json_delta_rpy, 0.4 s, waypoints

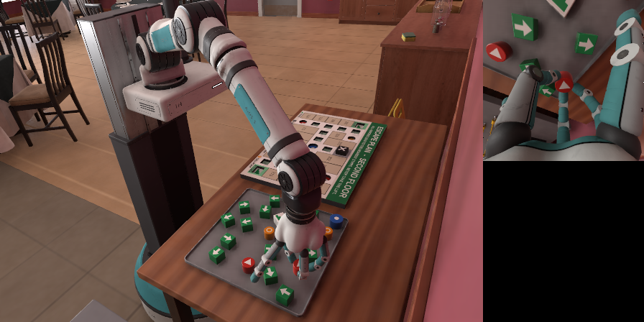R 704 -231 65, 0 0 -100, 97 -25 0, 28, tips 0 -21 146, 103 -34 137, 14 19 146, -13 18 147, -103 -33 138. Base. Camera 956 -676 689, -55 63 -55, 78 61 -9

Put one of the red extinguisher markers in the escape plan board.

{"arm": {"position": {"x": -25.3, "y": 45.3, "z": 7.9}, "rotation": {"roll": 0.0, "pitch": 0.0, "yaw": -0.5}, "grip": 0.08, "thumb": {"thumb_x": 0.0, "thumb_y": 8.5, "thumb_z": -3.5}, "index": {"index_x": -10.8, "index_y": 3.2, "index_z": 6.3}, "middle": {"middle_x": -4.5, "middle_y": -5.5, "middle_z": -2.5}, "ring": {"ring_x": 4.5, "ring_y": -7.5, "ring_z": -3.5}, "little": {"little_x": 9.9, "little_y": 2.9, "little_z": 5.8}}, "base": {"forward": -0.1, "left": -0.1, "turn_left": 0.0}}
